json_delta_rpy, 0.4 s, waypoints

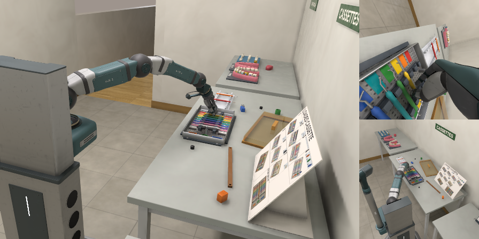R 705 -471 32, -8 -47 -88, 100 0 -9, 5, tips 15 32 124, 15 61 126, 6 43 71. Base. Camera -809 -672 656, 88 23 -41, 28 -96 7

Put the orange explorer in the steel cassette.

{"arm": {"position": {"x": 2.2, "y": 3.3, "z": 21.5}, "rotation": {"roll": 0.1, "pitch": -0.1, "yaw": 0.1}, "thumb": {"thumb_x": 0.2, "thumb_y": 0.1, "thumb_z": 0.0}, "index": {"index_x": -0.4, "index_y": -0.1, "index_z": -0.1}, "middle": {"middle_x": -0.7, "middle_y": 0.0, "middle_z": 3.1}}}
